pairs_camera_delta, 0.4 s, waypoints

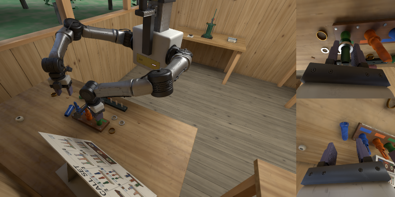R -478 -36 804, -6 74 67, 100 0 9, 51. L -277 92 764, -6 74 67, -75 -48 46, 33. Base. Camera 692, 6 -74 -67

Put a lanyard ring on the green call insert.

R: position x=+0 y=+0 z=+0 | L: position x=-1 y=+12 z=+11 rotation rx=+0.5 ry=+0.0 rz=+0.1 grip=+12 | base forward=+0 left=+0 turn_left=+0.0
